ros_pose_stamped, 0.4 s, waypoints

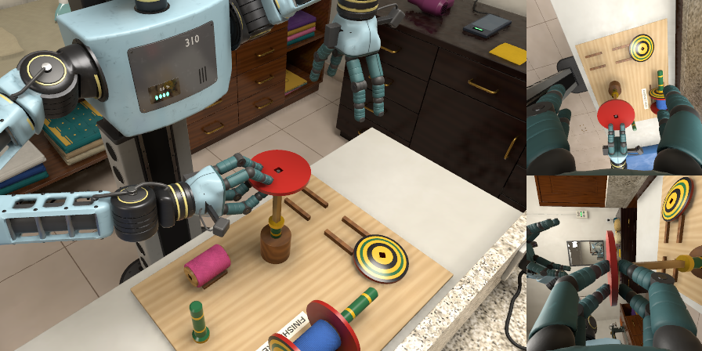R 412 -36 242, 21 97 -14, -2 -13 -99, 5, tips 19 -11 130, 19 11 131, -19 11 131, -19 -11 131. L 446 127 372, 1 0 -100, 96 -26 1, 112, tips 18 69 130, 19 -69 129, -19 -69 130, -19 69 129. Base. Camera 831 -404 769, -55 49 -68, 66 75 1
right_pose: {position: {x: 0.4120, y: -0.0356, z: 0.2424}, orientation: {x: -0.750, y: 0.076, z: -0.073, w: 0.653}}
right_gripper: {position: 0.0055}
right_thumb: {thumb_x: 0.0186, thumb_y: -0.0107, thumb_z: 0.1302}
right_index: {index_x: 0.0186, index_y: 0.0110, index_z: 0.1308}
right_middle: {middle_x: -0.0186, middle_y: 0.0109, middle_z: 0.1307}
right_ring: {ring_x: -0.0186, ring_y: -0.0109, ring_z: 0.1307}
left_pose: {position: {x: 0.4459, y: 0.1267, z: 0.3718}, orientation: {x: 0.795, y: 0.606, z: 0.003, w: 0.004}}
left_gripper: {position: 0.1117}
left_thumb: {thumb_x: 0.0184, thumb_y: 0.0693, thumb_z: 0.1299}
left_index: {index_x: 0.0186, index_y: -0.0692, index_z: 0.1293}
left_middle: {middle_x: -0.0186, middle_y: -0.0686, middle_z: 0.1298}
left_ring: {ring_x: -0.0186, ring_y: 0.0689, ring_z: 0.1295}
base: {forward: 0.0000, left: 0.0000, turn_left: 0.000}

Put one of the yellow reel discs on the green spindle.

right_pose: {position: {x: 0.4121, y: -0.0358, z: 0.1914}, orientation: {x: -0.750, y: 0.077, z: -0.073, w: 0.653}}
right_gripper: {position: 0.0000}
right_thumb: {thumb_x: 0.0186, thumb_y: 0.0083, thumb_z: 0.1203}
right_index: {index_x: 0.0186, index_y: -0.0180, index_z: 0.1126}
right_middle: {middle_x: -0.0186, middle_y: -0.0180, middle_z: 0.1126}
right_ring: {ring_x: -0.0186, ring_y: 0.0180, ring_z: 0.1126}
left_pose: {position: {x: 0.4459, y: 0.1266, z: 0.3718}, orientation: {x: 0.795, y: 0.606, z: 0.003, w: 0.004}}
left_thumb: {thumb_x: 0.0183, thumb_y: 0.0695, thumb_z: 0.1298}
left_index: {index_x: 0.0186, index_y: -0.0691, index_z: 0.1299}
left_middle: {middle_x: -0.0186, middle_y: -0.0689, middle_z: 0.1296}
left_ring: {ring_x: -0.0186, ring_y: 0.0687, ring_z: 0.1301}
base: {forward: 0.0000, left: -0.0001, turn_left: 0.000}
